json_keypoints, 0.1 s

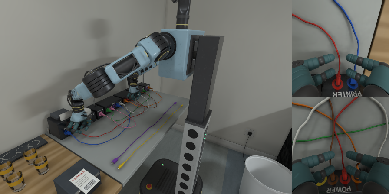R 433 -103 36, -4 0 -100, 9 100 0, 21, tips 19 -19 109, 19 19 109, -19 20 109, -19 -20 110. L 435 411 34, -8 10 -99, -8 99 10, 22, tips 19 19 109, 19 -19 109, -19 -19 109, -19 20 109. Base. Camera -232 823 566, 47 -79 -40, -85 -52 2
{"right": {"points": [437.7, -103.2, 155.4, 431.5, -123.6, 35.6, 435.3, -82.6, 35.5], "thumb": [18.6, -18.7, 108.9], "index": [18.6, 18.8, 109.3], "middle": [-18.6, 19.9, 109.2], "ring": [-18.6, -20.4, 109.6]}, "left": {"points": [444.1, 399.5, 152.9, 433.2, 431.8, 36.0, 436.6, 390.4, 31.7], "thumb": [18.6, 18.9, 109.4], "index": [18.6, -19.0, 109.2], "middle": [-18.6, -18.8, 109.1], "ring": [-18.6, 20.4, 109.0]}, "base": [0.0, 0.0, 0.000]}

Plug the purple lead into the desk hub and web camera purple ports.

{"right": {"points": [380.7, -138.0, 168.5, 367.4, -156.4, 48.6, 384.0, -115.8, 48.6], "thumb": [18.6, -19.7, 108.8], "index": [18.6, 20.4, 109.2], "middle": [-18.6, 20.5, 109.2], "ring": [-18.6, -21.1, 109.5]}, "left": {"points": [390.3, 402.8, 167.9, 371.4, 429.1, 50.3, 386.7, 388.4, 46.8], "thumb": [18.6, 19.7, 109.3], "index": [18.6, -20.2, 109.1], "middle": [-18.6, -20.0, 109.0]}}
